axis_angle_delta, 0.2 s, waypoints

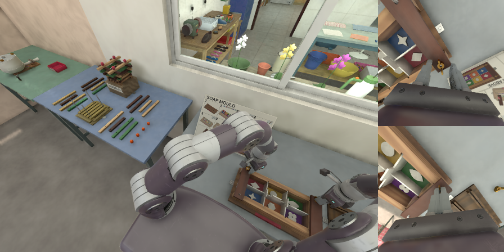R 423 -427 105, 0 0 -100, 85 -53 0, 3. L 425 -98 106, -1 0 -100, 69 73 0, 44. Base. Camera 9 33 839, 55 30 -78, 47 -88 0

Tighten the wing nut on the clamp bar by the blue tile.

right position: 0.1 0.0 0.1; rotation: 0.24 -0.77 -0.59 0.3; gripper: 0.0
left position: 0.0 0.0 0.0; gripper: 0.6
base: 0.0 0.0 0.0
